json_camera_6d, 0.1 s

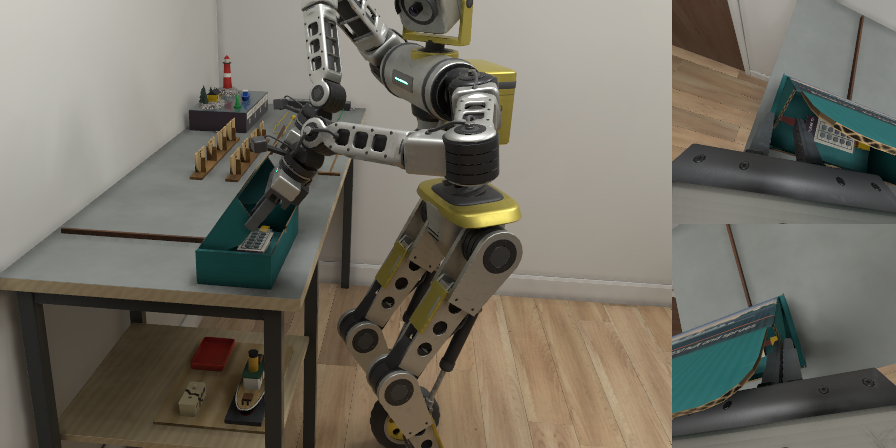R -125 -105 1615, -52 78 35, 21 -29 93, 2. L -154 -8 1375, -62 71 34, 1 -42 91, 28. Base. Camera 1405, 3 -93 -36
{"right": {"position": [-0.125, -0.105, 1.615], "rotation": [-0.828, -0.560, 0.017, 0.212, -0.285, 0.935], "gripper": 0.002}, "left": {"position": [-0.154, -0.008, 1.375], "rotation": [-0.784, -0.568, -0.250, 0.014, -0.419, 0.908], "gripper": 0.028}, "base": [0.000, 0.000, 0.000]}

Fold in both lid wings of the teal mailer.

{"right": {"position": [-0.125, -0.101, 1.616], "rotation": [-0.836, -0.548, 0.027, 0.215, -0.283, 0.935], "gripper": 0.000}, "left": {"position": [-0.149, -0.014, 1.371], "rotation": [-0.789, -0.562, -0.249, 0.012, -0.419, 0.908], "gripper": 0.028}, "base": [0.000, 0.000, 0.000]}
